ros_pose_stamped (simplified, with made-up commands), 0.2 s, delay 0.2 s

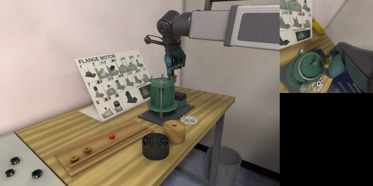R 652 -180 1007, -1 3 -100, 25 -97 -3, 17, tips 15 25 122, 14 77 123, 7 36 87, -8 32 78, -18 32 70. Base. Camera 296 501 1194, 58 -74 -33, -80 -60 -4
pose: {position: {x: 0.6522, y: -0.1797, z: 1.0072}, orientation: {x: -0.992, y: -0.125, z: 0.001, w: 0.016}}
gripper: {position: 0.0167}
thumb: {thumb_x: 0.0148, thumb_y: 0.0250, thumb_z: 0.1218}
index: {index_x: 0.0140, index_y: 0.0772, index_z: 0.1231}
middle: {middle_x: 0.0065, middle_y: 0.0362, middle_z: 0.0865}
ring: {ring_x: -0.0083, ring_y: 0.0316, ring_z: 0.0781}
little: {little_x: -0.0183, little_y: 0.0320, little_z: 0.0701}
base: {forward: 0.0000, left: 0.0000, turn_left: 0.000}

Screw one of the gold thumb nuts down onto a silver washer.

pose: {position: {x: 0.6433, y: -0.1846, z: 1.0072}, orientation: {x: -0.992, y: -0.125, z: 0.001, w: 0.016}}
gripper: {position: 0.0128}
thumb: {thumb_x: 0.0149, thumb_y: 0.0251, thumb_z: 0.1219}
index: {index_x: 0.0152, index_y: 0.0680, index_z: 0.1223}
middle: {middle_x: 0.0065, middle_y: 0.0362, middle_z: 0.0866}
ring: {ring_x: -0.0083, ring_y: 0.0316, ring_z: 0.0780}
little: {little_x: -0.0181, little_y: 0.0322, little_z: 0.0704}
base: {forward: -0.0001, left: 0.0003, turn_left: 0.000}
